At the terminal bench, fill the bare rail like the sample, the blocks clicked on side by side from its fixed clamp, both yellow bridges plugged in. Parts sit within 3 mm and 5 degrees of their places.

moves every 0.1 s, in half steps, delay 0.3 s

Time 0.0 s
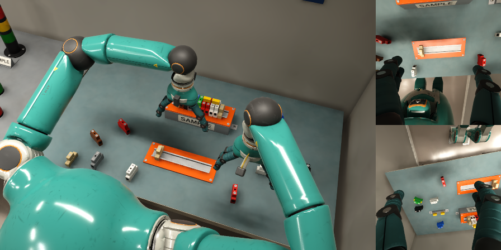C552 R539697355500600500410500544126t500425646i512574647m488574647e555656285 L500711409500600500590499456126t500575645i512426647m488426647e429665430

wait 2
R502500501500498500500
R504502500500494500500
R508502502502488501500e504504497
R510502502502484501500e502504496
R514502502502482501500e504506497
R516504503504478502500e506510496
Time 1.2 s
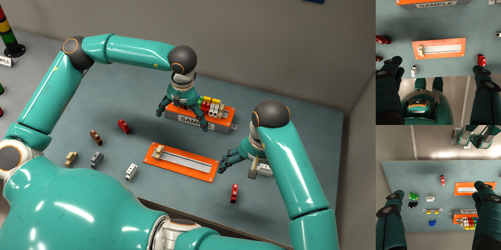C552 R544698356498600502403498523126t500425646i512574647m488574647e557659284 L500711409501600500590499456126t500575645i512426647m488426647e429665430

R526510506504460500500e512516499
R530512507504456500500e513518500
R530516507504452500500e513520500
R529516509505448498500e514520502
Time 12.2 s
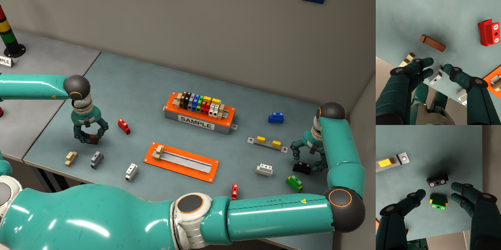C552 R600744395500600500585500447047t500467646i512531647m488531647e584677323 L423746418500600500597500523018t500518645i512483647m488483647e351683406

L501522507
L503510512
L502502514
L502500514
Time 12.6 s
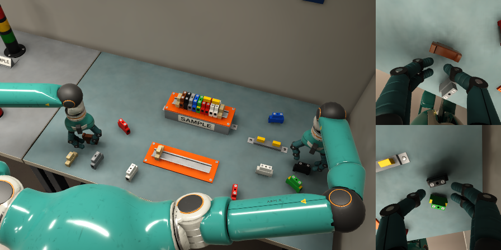C552 R600744395500600500585500447047t500467646i512531647m488531647e584677323 L418755418500600500598500518018t500518645i512483647m488483647e345688403

L502500514
L500500513
L500498513
L503496512t500504500i500496500m500495500
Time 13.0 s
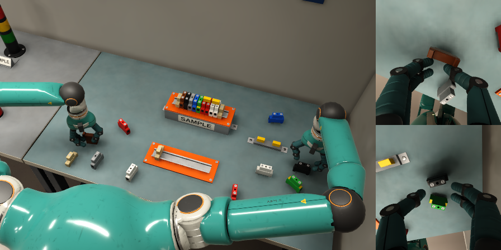C552 R600744395500600500585500447047t500467646i512531647m488531647e584677323 L419755421500600500598500518018t500518645i512483647m488483647e346689404

L503488512500502500500t500512500i500487500m500487500
L503478512500506500500t500514500i500486500m500486500
L502470514500510500500
L500468515500510500500e504478497
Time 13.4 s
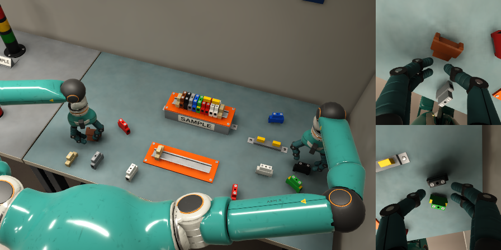C552 R600744395500600500585500447047t500467646i512531647m488531647e584677323 L419755424500600500598500518022t500520645i512481647m488481647e347689405

L500472513500508500500e505480498
L501480507e504490500
L501490503500502500500e502498501
L500496500
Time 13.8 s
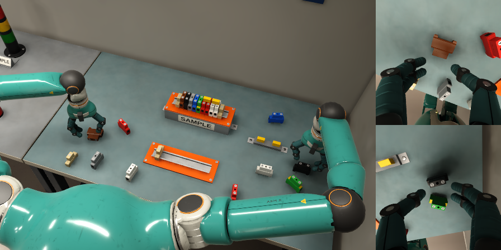C552 R600744395500600500585500447047t500467646i512531647m488531647e584678323 L420748428500600500599500511047t500533645i512469647m488469647e348685405

hold
hold
R499524502500498500500 L502528501502502501500
R498546504t500504500i500496500m500496500 L502554501504502502500
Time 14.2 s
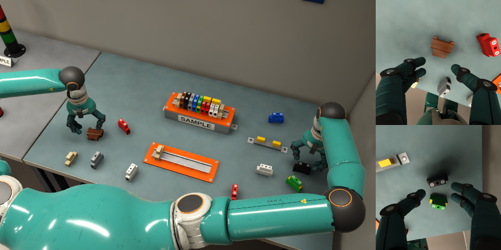C552 R600744395500600500585500447047t500467646i512531647m488531647e584677323 L420746428500600500600500510047t500533645i512469647m488469647e348685405

R500546504t500512500i500488500m500488500 L502562501
R502534501t500512500i500488500m500488500 L502554501503502499500
R500518500t500506500i500496500m500496500 L500540500
Rt500506497i500495498m500497498 L500526500
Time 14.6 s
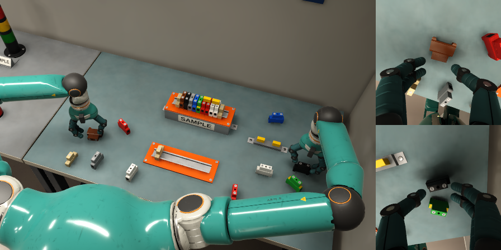C552 R600751395500600500585500448044t500469646i512530647m488530647e584678324 L420754428500600501600500509047t500533645i512469647m488469647e348687406

R501506498t500514494i500488495m500492496 L502516501
Rt500522490i500481493m500485494 L502510501t500496501i500505500m500505500
Rt500521492i500481494m500488496 Lt500489500i500511500m500511500
Ri500478494m500491498 Lt500494499i500505499m500505499
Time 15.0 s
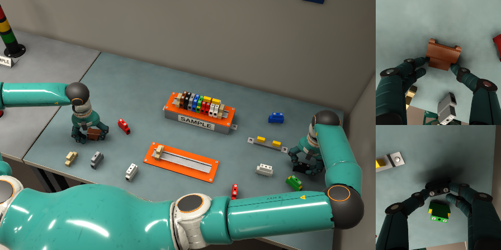C552 R600753396500600500585500448030t500476645i512525647m488521646e584678325 L420762428500600502600500508047t500533645i512469647m488469647e349692407

Ri500477493 Lt500484496i500511497m500514497
Ri500476493m500498500 Lt500478491i500517494m500522494
Lt500477492i500519494m500520495
R504500497 Li500521494m500514496
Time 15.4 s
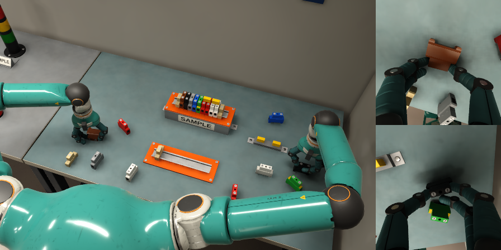C552 R600753396500600500585500448021t500480644i512527647m488508641e584678325 L420762428500600502600500508037t500527645i512475647m488470647e349692407

R504484497 Li500523493
R503464499 Li500521494
R499448502t500518494i500472491m500499500 Lm500501500
R499442502 Li500523493
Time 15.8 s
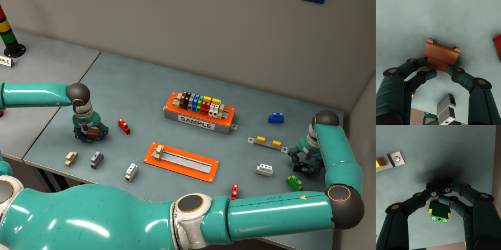C552 R600753395500600500585500448020t500480644i512528647m488506641e584678325 L421762428500600502600500508022t500522644i512474646m488491641e349693407

R499450502
R500462500 L497500501
R500480500 L498474499500498500500i500521494
L503440499499496497500t500483493i500524492
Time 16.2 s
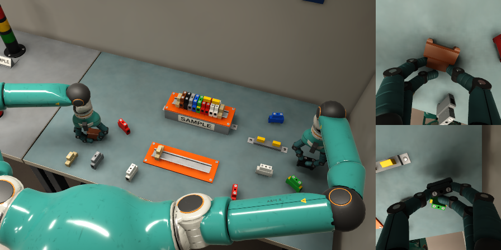C552 R600742395500600500585500448019t500481644i512528647m488506641e584677323 L421762428500600502600500508021t500521644i512474646m488493641e349692407

R500498500 L520412494497484492500t500485495e503456493
L540400490493468486500t500487495i500523493m500498501
L571416485489452482500t500488496i500522493
L597446477484440477500t500488496m500497501
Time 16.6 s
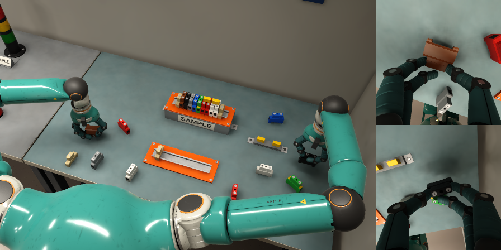C552 R600738395500600500585500448019t500481644i512528647m488506641e584677323 L421754428501600502599498511020t500520644i512472647m488493641e348690406

L610470472481436475500t500489496m500498501
L615484472478436476500m500498501e553498525
Rt500517493i500471490m500499500 L617490471473436477500t500489496e555500524
L617492471469436477500e562502523
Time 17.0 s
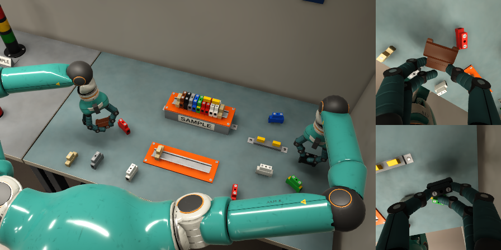C552 R600738395500600500585500448019t500481644i512528647m488506641e584677323 L442737422519598495583486553022t500521644i512473647m488491642e357683409

L617492471465436479500
L617494471465440481500
R500500500 L615508472466446484500
L604526476469454486500
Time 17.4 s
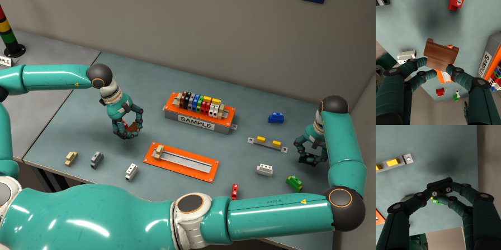C552 R600738395500600500585500448019t500481644i512528647m488505641e584677323 L465735416537592487552491585023t500521644i512473647m488490643e367683413

L572550483478470490500
L538568489487484494500
L515564496
L503546499
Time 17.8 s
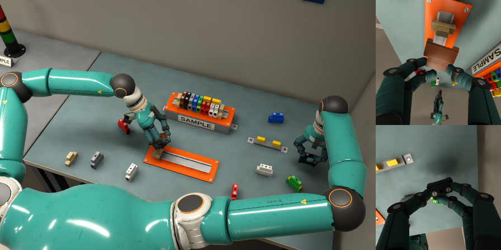C552 R600738395500600500585500448019t500481644i512528647m488505641e584677323 L489738410552583482517510598023t500521644i512473647m488490643e382686417

L499524502
hold
hold
hold
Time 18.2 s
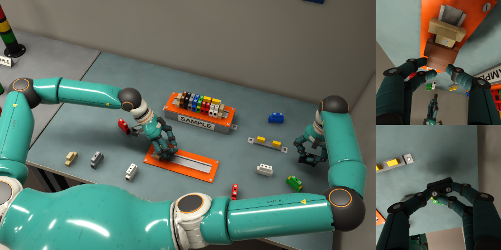C552 R600738395500600500585500448019t500481644i512528647m488505641e584677323 L492750409554582481513514598023t500521644i512473647m488490643e386694419

L496500500
L491500500
L488500501501500498500
L488498501
L490498502500502500500
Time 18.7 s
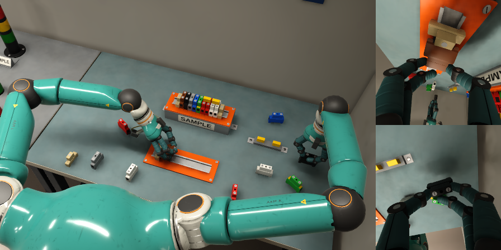C552 R600738395500600500585500448019t500481644i512528647m488505641e584677323 L492750409554582481513514598023t500521644i512473647m488490643e385695419

L490498502503502512500
L490496502509500524500
Rt500516494i500470489 L490494502512500532500t500488497i500523493m500501500e546444495
L490494502514500537500
